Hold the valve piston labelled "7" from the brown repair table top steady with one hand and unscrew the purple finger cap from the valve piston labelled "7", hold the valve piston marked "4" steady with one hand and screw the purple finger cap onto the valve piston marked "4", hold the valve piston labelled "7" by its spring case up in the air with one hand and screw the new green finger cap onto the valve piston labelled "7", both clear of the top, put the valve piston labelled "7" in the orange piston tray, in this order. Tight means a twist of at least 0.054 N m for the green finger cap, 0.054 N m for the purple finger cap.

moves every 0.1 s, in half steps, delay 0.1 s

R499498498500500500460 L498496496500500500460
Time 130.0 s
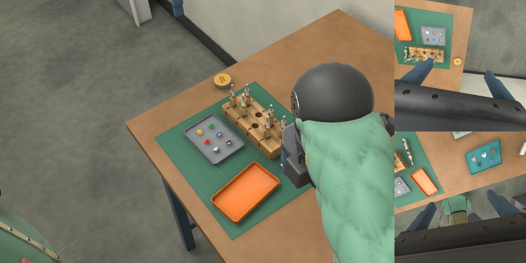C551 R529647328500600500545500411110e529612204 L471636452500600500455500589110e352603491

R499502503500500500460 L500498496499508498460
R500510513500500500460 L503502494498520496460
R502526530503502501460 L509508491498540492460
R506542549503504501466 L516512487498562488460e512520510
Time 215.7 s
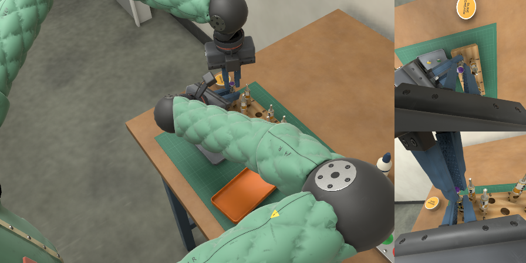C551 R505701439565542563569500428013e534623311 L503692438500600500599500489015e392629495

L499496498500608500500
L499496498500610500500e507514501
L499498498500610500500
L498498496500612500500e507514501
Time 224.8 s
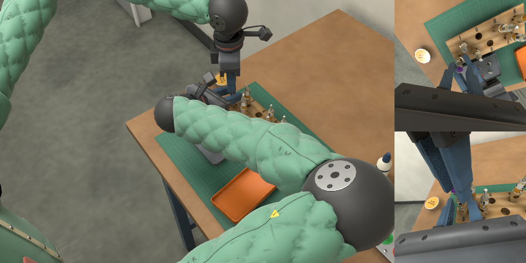C551 R505701440565542563569500428027e534623311 L503692438500600500493500400026e392634496

R487488484 L498476496500498500497
R484482470500500504500 L495456494503484501500
R488478456497502511509 L491440491505466502500e507468492
R512480442491504521500 L487430484508444503500e510456488
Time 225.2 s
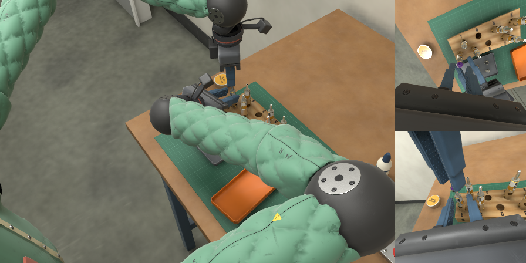C551 R502698434564545562569502427030e535621307 L502684437499600502506502400023e392629495

R536482431485508531500 L483428480511424503500e513456486
R557482425480510540500 L481450476513412502500e514466488
R567486422476512544500 L479478477513408500500e515476490
R569486421474512545500 L478502480515406499500e515478490
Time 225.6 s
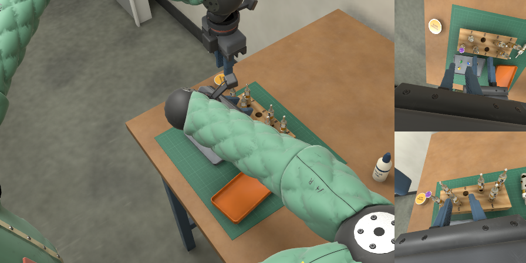C551 R513695418552569550562509422036e540617285 L498674433495600509563510423023e393620493

R571482420474514545500 L475518479516404496500e519484490
R570482418473516544500 L477528478518406495500e522490491
R569482416470518543500 L479536477520410494500e527494490
R567482417470518541500 L480550479519418492500e528502492
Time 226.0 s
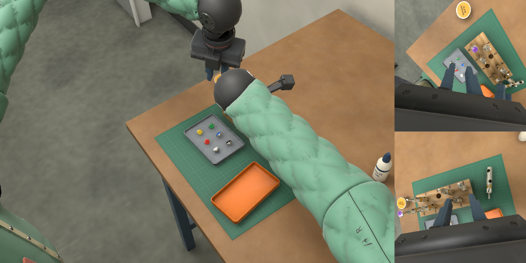C551 R528692401530591529549511413036e542615265 L494680429490598517598513484023e395617491

R568480419469518539500 L481568481518422491500e529512496
R563480422469516536500 L482584482518428491500e535522497
R558482429471516531500 L483594484516436492500e540526495
R541486449480512522500 L485586490511450492500e531532499
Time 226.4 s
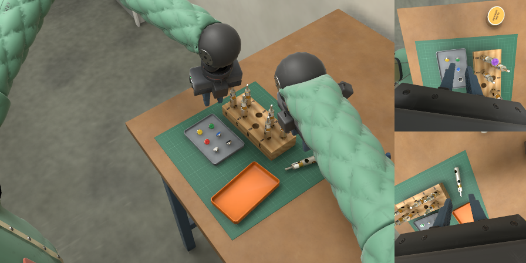C551 R542688384506600506535504406036e543617255 L490698425486596523592505538023e401619490

R524490469486506512500 L486570496508464494500e525532500
R509494484 L488548499505480497500
R502496495498502501500 L494526501
L497508499
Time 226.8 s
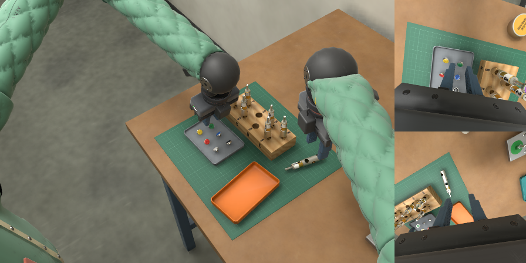C551 R545687380500600500532500405036e543617254 L488710425484596524584500554023e403624491

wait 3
R498498496
R499498498
R499498498
hold
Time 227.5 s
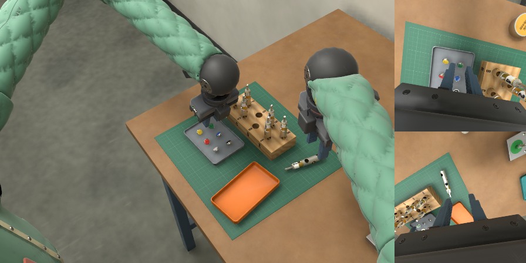C551 R545687381500600500532500405036e543617254 L488710426484596524584500554023e403624491

hold
L499500498509498504500
L499504498516498509500
L501508497525498518500
L499512498533498523500e591482454
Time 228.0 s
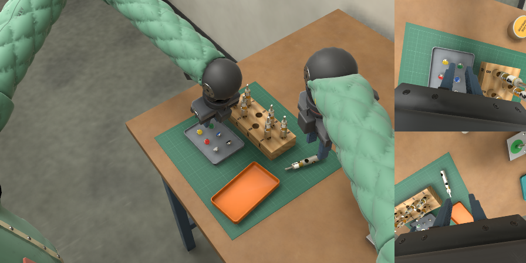C551 R545687380500600500532500405036e543617254 L488712426479593532584500554023e411622487

L499512498534500523500
L499510498534500521500
L496508502523498513500
L495508503510498506500
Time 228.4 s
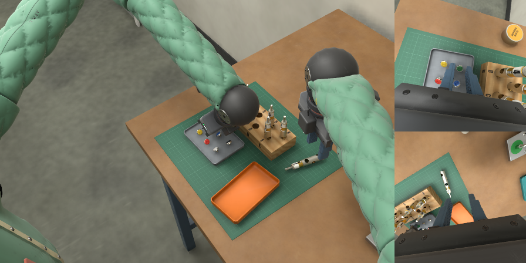C551 R545687380500600500532500405036e543617254 L488715426465578552583500555023e426619478

L494506505504500503500
R498498501 L495504503501500502477
R498498501 L496500502500500500500
hold
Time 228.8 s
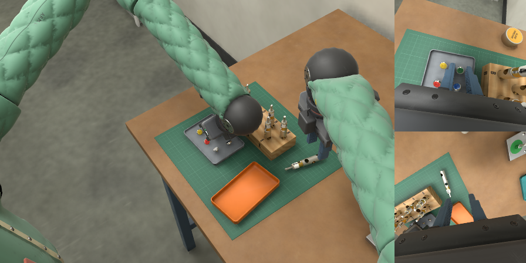C551 R545687381500600500532500405036e543617254 L487716427463576554583500556022e427620478

hold
L499498498
hold
R498498496
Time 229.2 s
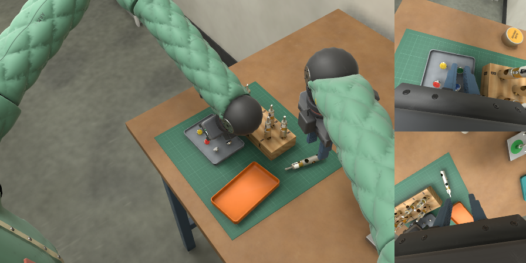C551 R545687381500600500532500405036e543617254 L487716427464576554583500556015e427620478

hold
R499496498
hold
hold
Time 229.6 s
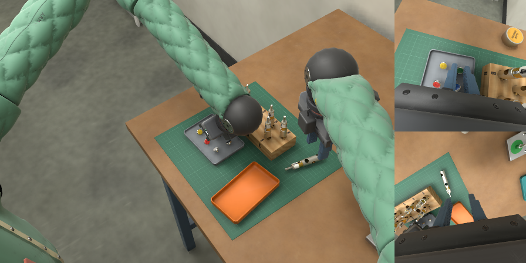C551 R545687380500600500532500405036e543617254 L487716427464576554583500556015e427620478

hold
hold
hold
L497488499
L497480499501500497500
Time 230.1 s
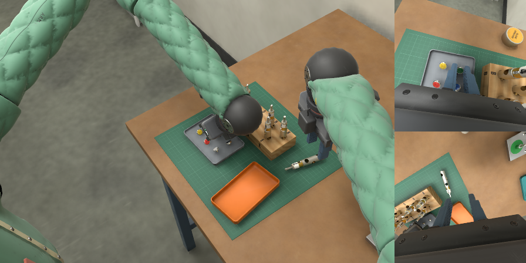C551 R545687380500600500532500405036e543617254 L487716427464576554583500556015e426619478

L500468496502492490500
L503460492500482479500
L505458488500470466500e471486513
R497500499 L506460486499458455500e466488513
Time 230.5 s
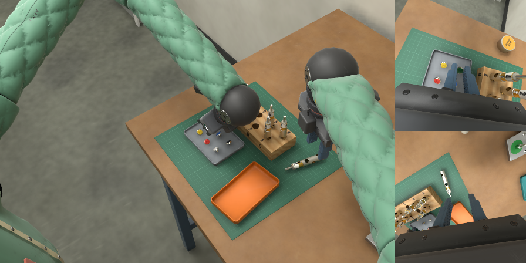C551 R545687380500600500532500405036e543617254 L488709426469581550574488566015e421616480

R494508505 L509462484498448449500e460496519
R488520515 L511464483494444446500e456504523
R479540529 L511464483491442448500e455504522
R472558537 L510464481487440450500
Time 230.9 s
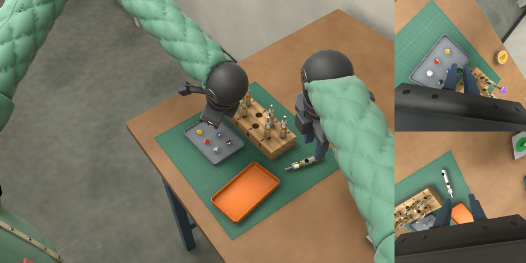C551 R543692384500600500532500405036e544619258 L490701422485592537533469589015e410614485

R472566537 L512464480485438454500
R477560530 L512462480481436456500
R488544515 L510462481479438459500e456512519
R491528505 L511460478475436461500e454512520
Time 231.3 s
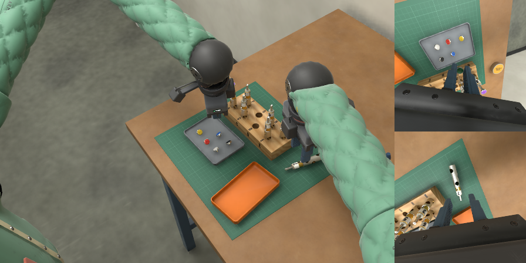C551 R538705391500600500532500405036e545626266 L493694419503598521479480596015e399616490

R496510497 L510460477472436465500e459516517
L511460478470436468500e463518515
L512460480464434471500e461522516
L512460480462436475500e461522516
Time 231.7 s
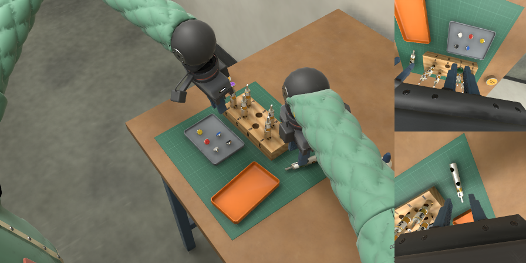C551 R538707391500600500532500405036e545626267 L496685414521598504434512574015e388618493

R499498498 L509462479459438479500
L511458478458438479500
L511458478455440483500
L509458479451442488500e467522511
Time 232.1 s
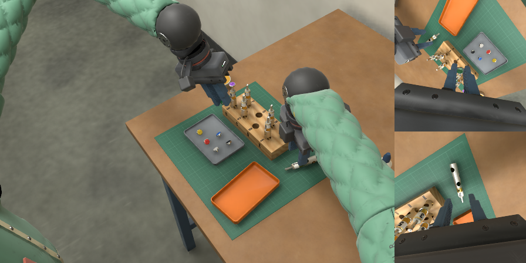C551 R538707391500600500532500405036e545627267 L498677410537592487413540528015e379622496

L509458479447444490500e467524511
L509456479446444492500e469522510
L509460482448450496500e477522508
L509464484453458497500e481522508
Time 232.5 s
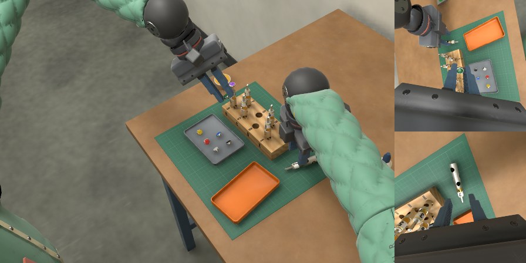C551 R538707391500600500532500405036e545627267 L500668407551581470414544474015e371626498

L507474487467472497500e489518506
L502484490478484498500e495514503
L499490494490492498500
hold
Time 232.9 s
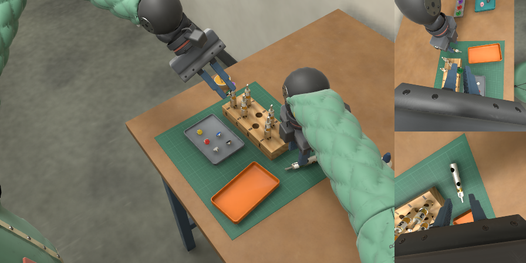C551 R538707391500600500532500405036e545627267 L501665405557574464420539454015e368628499

hold
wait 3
L500496496
hold
hold
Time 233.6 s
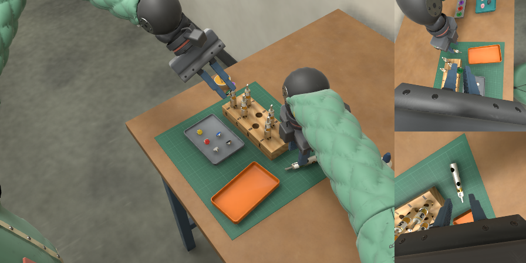C551 R538707391500600500532500405036e545627267 L501665405557574464420539454015e369628499

hold
R499504498
R500514500
R502528499
R502536499
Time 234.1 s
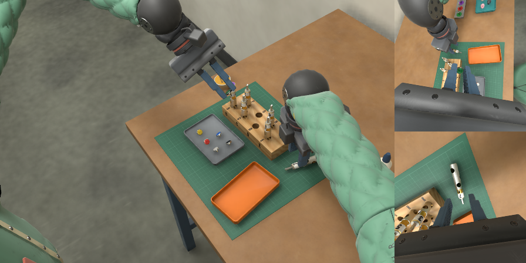C551 R538711391500600500532500405036e546629267 L501665405557574464420539454015e369628499

R501536497
R501528497
R499518498
R499512498
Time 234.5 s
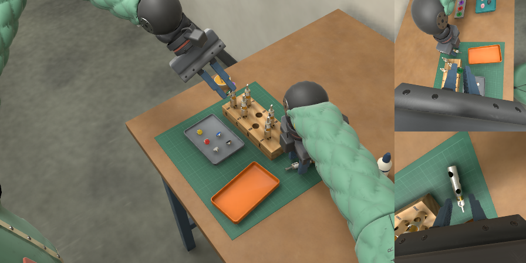C551 R539718391500600500532500405036e546632268 L501665405557574464420539454015e369628499

hold
hold
R498496496500500500464
Re499502512
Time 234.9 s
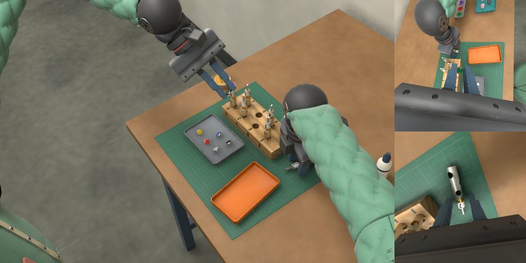C551 R539719391500600500532500405036e547633268 L501665405557574464420539454015e369628499

hold
hold
R499498498
hold
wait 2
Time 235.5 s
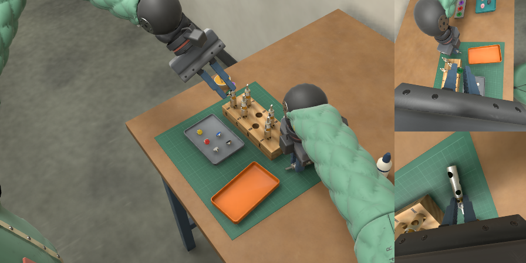C551 R539718391500600500532500405013e546632268 L501665405557574464420539454015e369628499

R499490498
R498480496 L500498496
R495462498502504504500 L502502495
R488450499505510509500 L507508492502502499500
R480446501508520516500 L514516488504504498500
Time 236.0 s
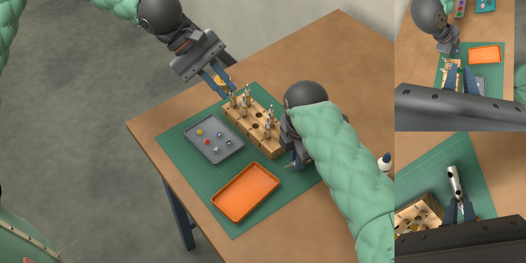C551 R538713391498600501530502404013e546630266 L502665404557574464420539454015e370628499

R471448504511530526500 L521524484505506497500
R463450506514538535500e505520475 L525530482504506498500
R458452506515544542500 L522528482502504499500
R455452508513544545500 L514518488
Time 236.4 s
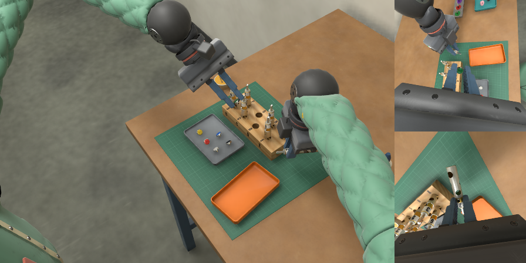C551 R531703393479597513504514401013e547632259 L507671402556574464419541458015e377629498

R455452508509542547500 L509512491502500499500
R455450508506540549500
R456450507502540551500
R460452505501536549500e504538482
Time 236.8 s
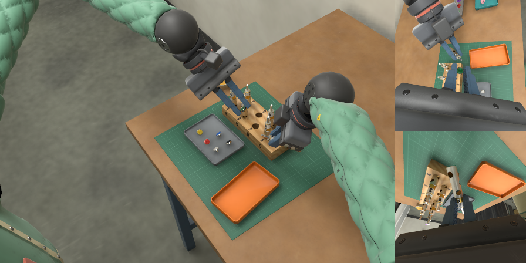C551 R522692395453584529468514406013e548640252 L508674400557574464419542459015e379629498

R466460504500528543500
R477470503499520532500
R485480501500512521500
R491490500
